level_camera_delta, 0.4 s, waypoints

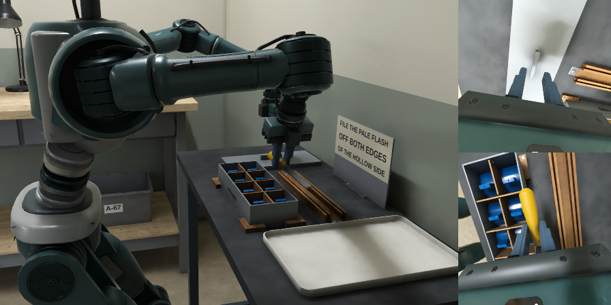R 132 349 1035, -9 95 29, 96 1 29, 19. L 140 371 1320, 0 100 0, 28 0 -96, 30. Base. Camera 451, 0 30 95, 100 -1 0

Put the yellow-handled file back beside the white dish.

R462495359498497500481 L500500500500500500500 B500500500
